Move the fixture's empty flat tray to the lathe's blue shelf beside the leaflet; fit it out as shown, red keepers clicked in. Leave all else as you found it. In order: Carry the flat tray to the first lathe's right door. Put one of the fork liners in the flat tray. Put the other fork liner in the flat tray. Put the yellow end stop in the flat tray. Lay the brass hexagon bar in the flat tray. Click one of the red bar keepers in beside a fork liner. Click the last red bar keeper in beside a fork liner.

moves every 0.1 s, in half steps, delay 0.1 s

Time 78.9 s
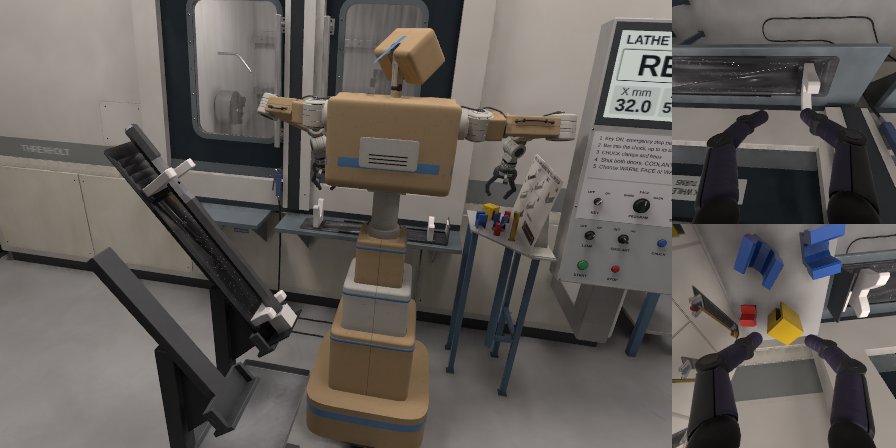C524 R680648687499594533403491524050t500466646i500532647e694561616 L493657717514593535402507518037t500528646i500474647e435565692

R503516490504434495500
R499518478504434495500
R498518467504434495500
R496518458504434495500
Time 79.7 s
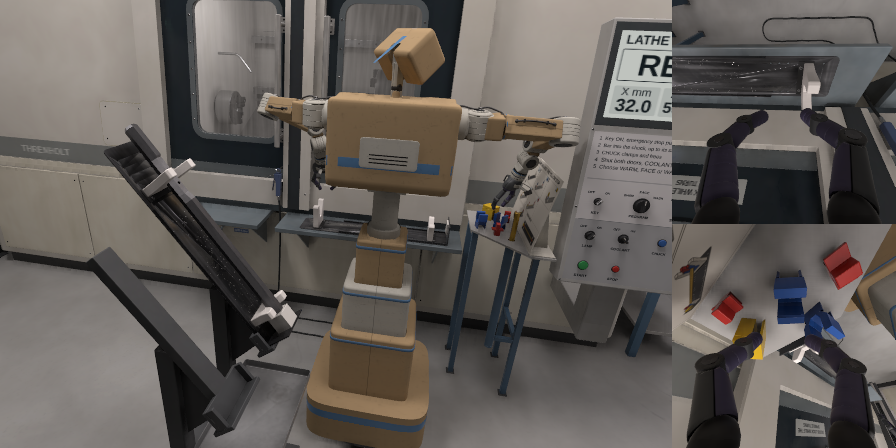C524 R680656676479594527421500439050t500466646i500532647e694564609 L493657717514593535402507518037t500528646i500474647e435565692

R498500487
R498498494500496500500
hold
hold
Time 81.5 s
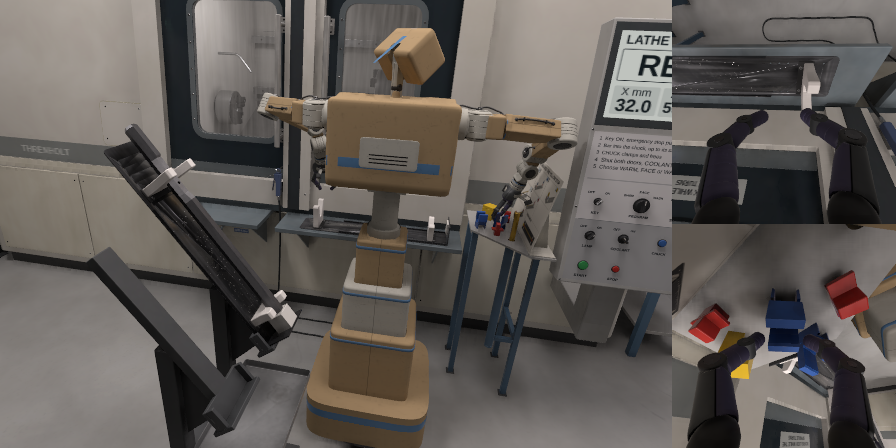C524 R679666674477594525426500433042t500471646i500529647e694566611 L493657717514593535402507518037t500528646i500474647e435565692

R499500498t500506500i500495500
R498500497t500506500i500495500
R498500497t500501500i500498500
Rt500510497i500486496
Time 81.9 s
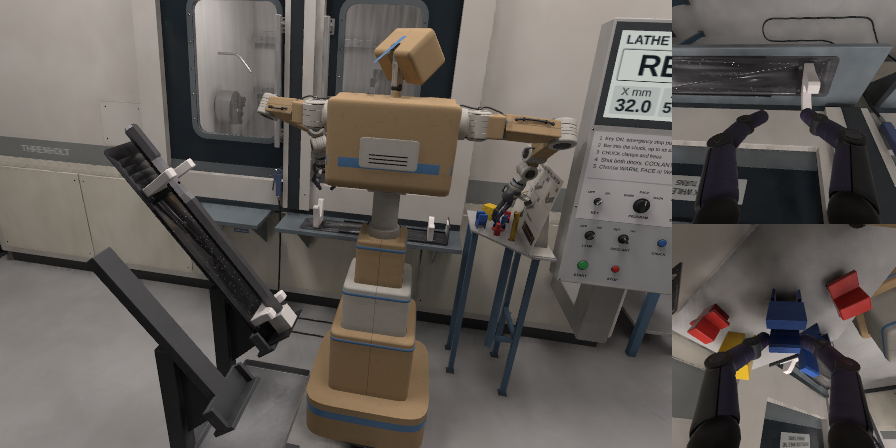C524 R679666674477594526426500433032t500477647i500525647e694566612 L493657717514593535402507518037t500528646i500474647e435565692

Rt500520492i500472489
R499496498t500527488i500463482
R499486498
R499472498t500526488i500463481
R497454500
R496438501
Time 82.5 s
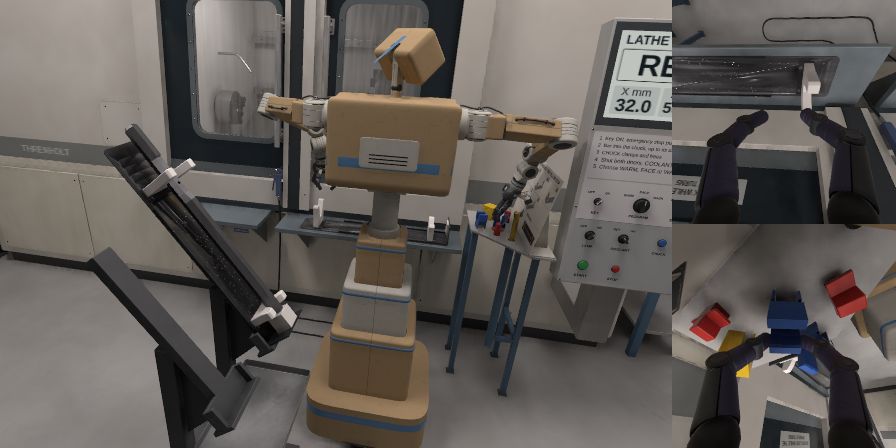C524 R679664674477594526425500433028t500479646i500523646e694565610 L493657717513593535402507518037t500528646i500474647e435565692

R491428512500504500500
R485430526498508501500
R473444548498514501500
R459460568500520500500
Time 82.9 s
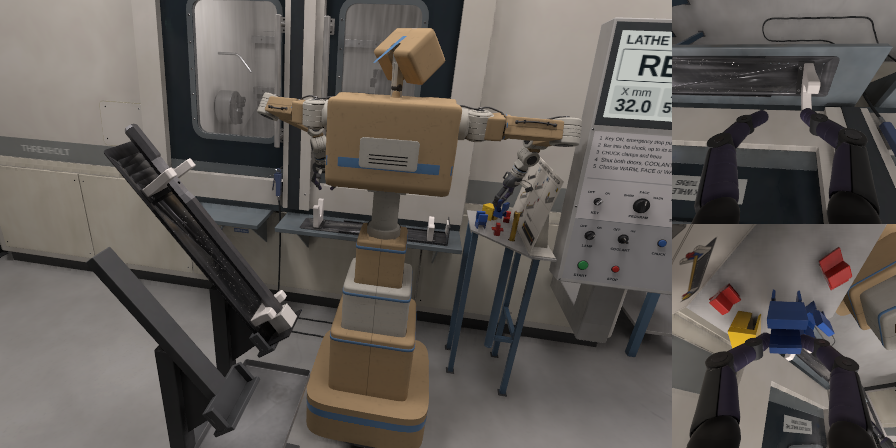C524 R678651676478594526423500436028t500479646i500523646e694563607 L493657717513593535402507518037t500528646i500474647e435565692

R445478586499526498500e495482586
R436494595500530500500e483482605
R427506597500534500500
R420516587500538500500
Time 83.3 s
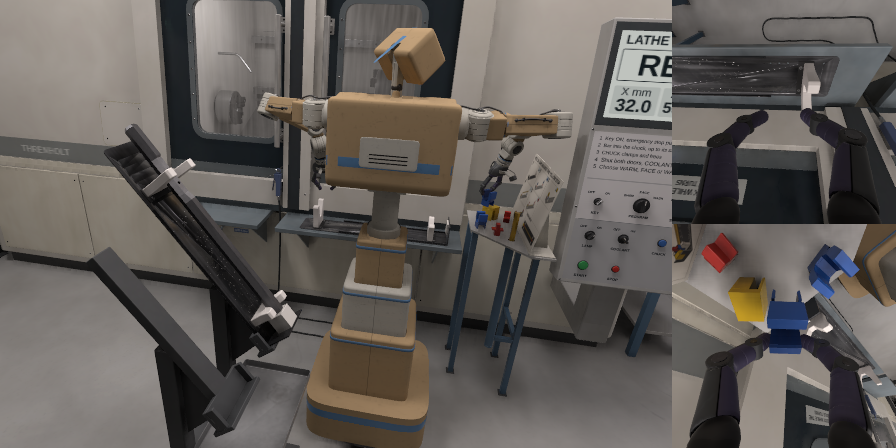C524 R668646694483594529413500451028t500479646i500523646e692560624 L493657717513593535402507518037t500528646i500474647e435565692

R414528579502540499500
R411538569502540499500
R407552557502540499500
R406562545503542500500
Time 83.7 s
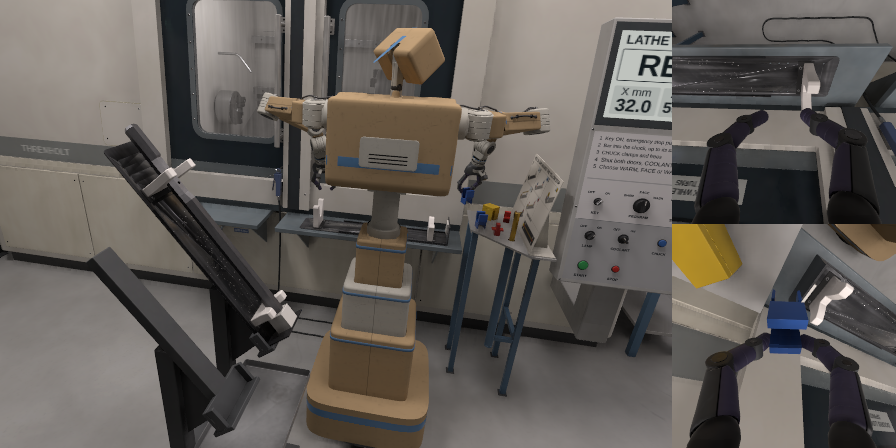C524 R651652712492594532403500477028t500479646i500523646e684563648 L493657717513593535402507518037t500528646i500474647e435565692

R409570528503540500500
R410576517500536500500e415556571
R422572506500532500500e416556555
R436562498502526499500e426554538
